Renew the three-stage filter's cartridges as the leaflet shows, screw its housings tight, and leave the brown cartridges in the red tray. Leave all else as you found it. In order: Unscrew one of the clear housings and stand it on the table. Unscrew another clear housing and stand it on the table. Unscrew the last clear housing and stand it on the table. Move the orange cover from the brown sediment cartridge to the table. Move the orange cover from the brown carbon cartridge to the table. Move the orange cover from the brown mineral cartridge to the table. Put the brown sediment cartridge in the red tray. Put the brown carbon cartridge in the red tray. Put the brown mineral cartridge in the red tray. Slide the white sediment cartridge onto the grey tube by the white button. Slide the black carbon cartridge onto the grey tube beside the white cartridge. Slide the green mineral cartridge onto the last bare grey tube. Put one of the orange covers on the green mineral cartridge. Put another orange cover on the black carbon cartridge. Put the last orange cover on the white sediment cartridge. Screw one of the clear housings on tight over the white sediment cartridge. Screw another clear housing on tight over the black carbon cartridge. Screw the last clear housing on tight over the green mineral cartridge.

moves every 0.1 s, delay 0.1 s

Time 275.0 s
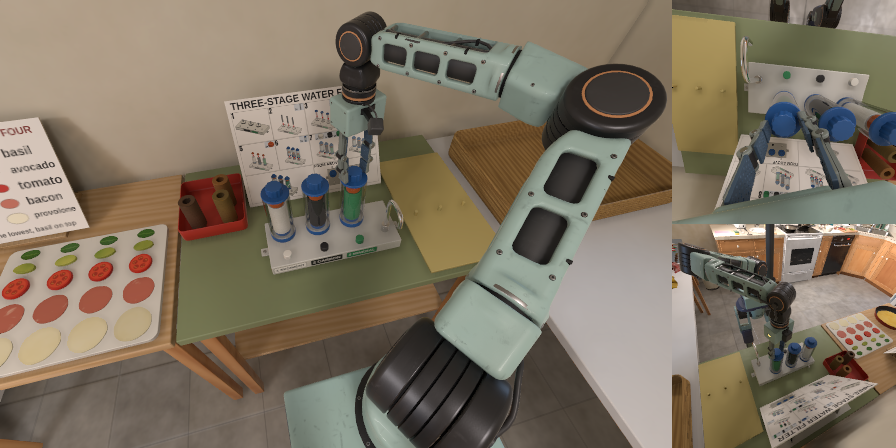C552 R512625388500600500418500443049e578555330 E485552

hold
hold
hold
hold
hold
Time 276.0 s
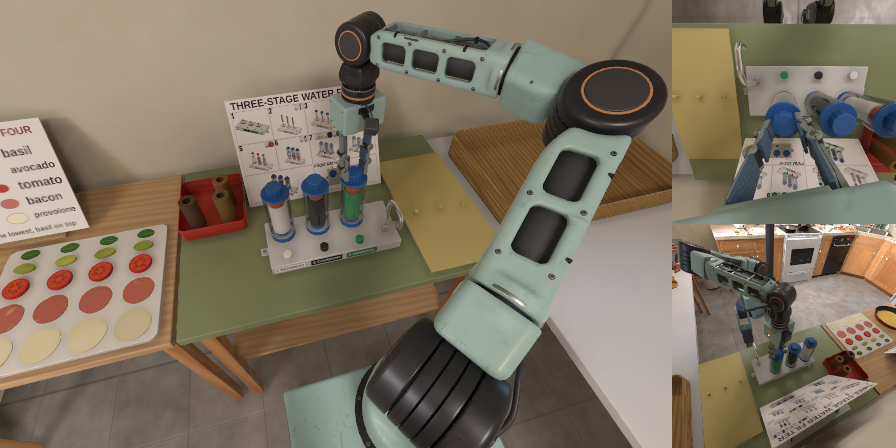C552 R512625388500600500413500451037e578553329 E485552

R499501500500554500500e494485495
R499501500500554500500
R499501500500554500500
R499501500500555500500e491483494
R499501500500555500500
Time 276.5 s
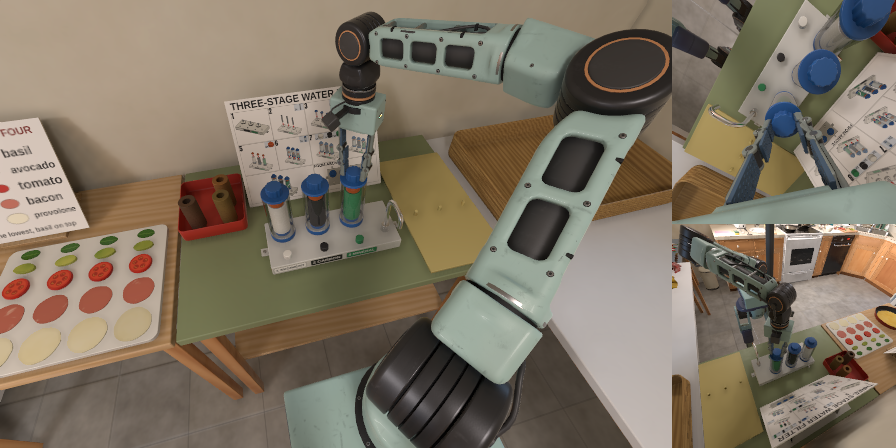C552 R512626388500600500415500553037e574544327 E485552

R499501500500555500500e489483494
R499501500500555499500
R499501500500554499500e486483495
R499501500500555499500
R499501500500554500500e485485494
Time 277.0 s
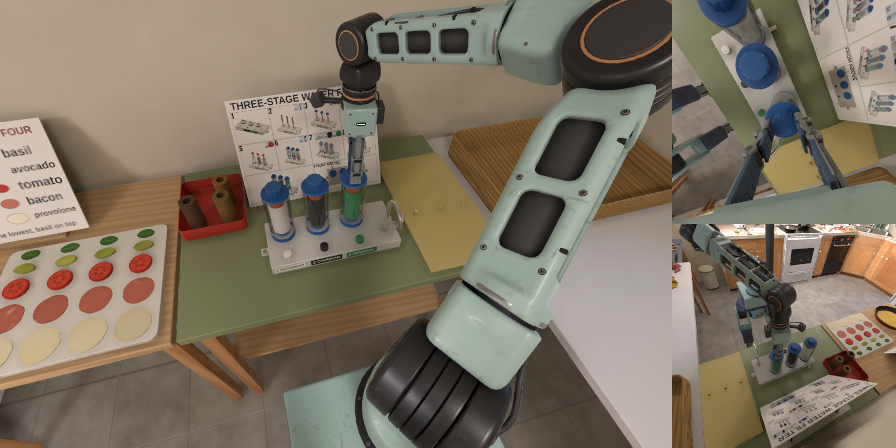C552 R513626388500600500503500600037e568535323 E485552

R499501500500555500500
R499501500500555500500e483485495
R499501500500554499500
R499501500500555499500e482487496
R499502500500555499500
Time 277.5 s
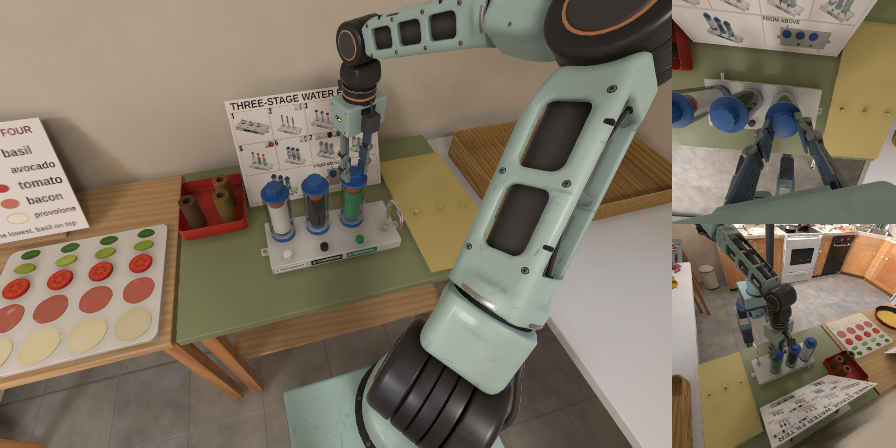C552 R512626388500600500588500548037e559526320 E485552

R499502500500555499500
R499502500500555499500e483490496
R499502500500554499500
R499502500500554499500
R499502500500554499500
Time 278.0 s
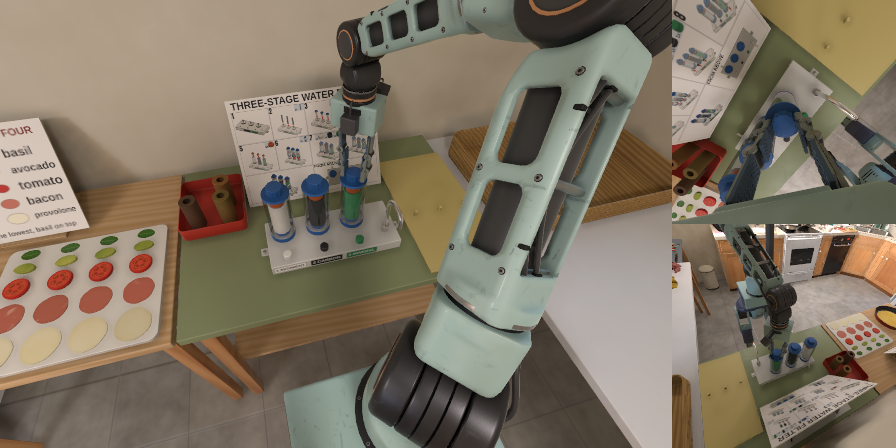C552 R512626388500600500585500448037e549520317 E485552

R499502500499554499500e485495498
R500502500499554499500
R500502500499554499500
R500502500499555499500e486497499
R500502500499554499500
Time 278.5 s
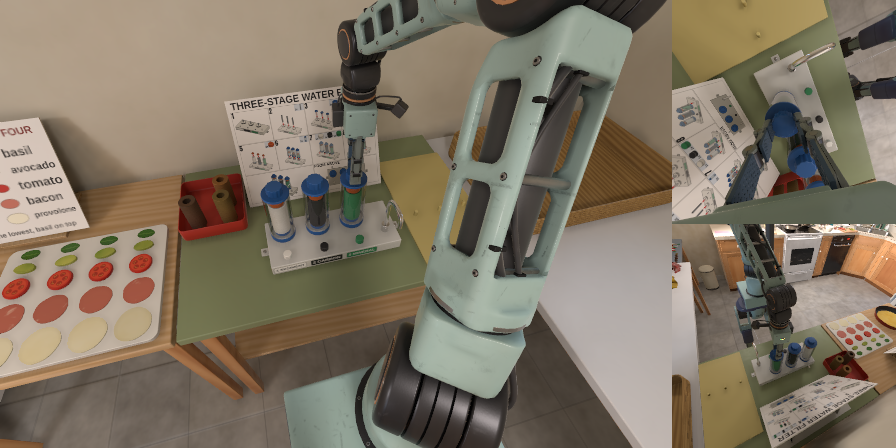C552 R512626389500600501498501400037e540516315 E485552

R500502500499555500500
R500502500499555500500
R499502500499544500500e492499500
R500502499499524500500
R500502498500510499500
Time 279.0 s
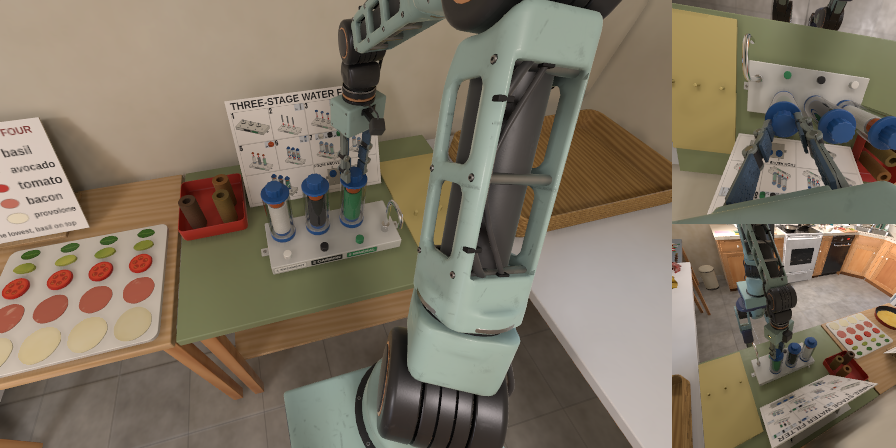C552 R512626389500600500417500444037e534515314 E485552

R500502499500505500500
hold
hold
R500502499499503500516
hold
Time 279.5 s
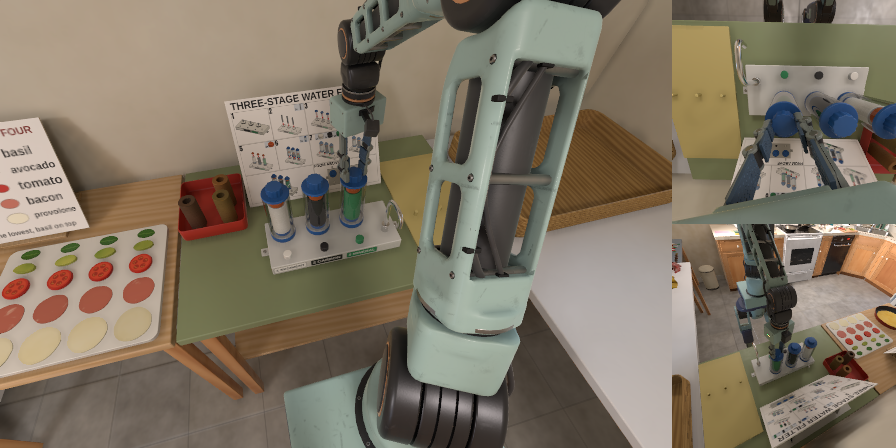C552 R512626389500600501414501449037e533515313 E485552

hold
hold
hold
hold
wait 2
R500488500500499500500
